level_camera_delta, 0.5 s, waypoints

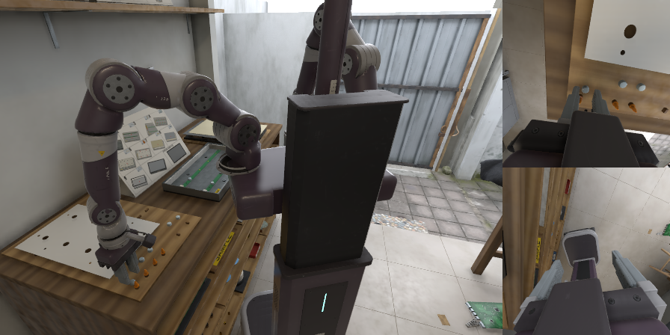R 193 485 996, 0 100 0, 98 0 19, 94. L -334 592 470, 1 100 0, 32 0 95, 26. Base. Camera 637, -1 50 87, 100 1 0

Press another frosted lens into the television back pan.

R500500500500500500500 L502520498501499500500 B500500500
